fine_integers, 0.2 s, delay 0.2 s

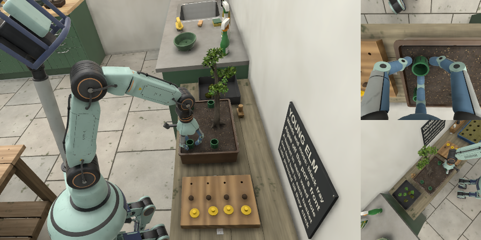R 409 -43 107, 0 -1 -100, 87 49 0, 42, tips 0 -30 147, 25 15 146, -25 14 146. Base. Camera 118 -694 911, 28 68 -68, 87 -47 -12
40856,-4340,10681,15873,26993,-157,4240,0,-2978,14660,2481,1450,14622,-2526,1442,14633,0,0,0

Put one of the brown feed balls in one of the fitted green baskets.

41086,-5439,14063,15872,26993,-156,3282,0,-2414,14461,1849,1088,14425,-1876,1078,14436,-1,18,-1
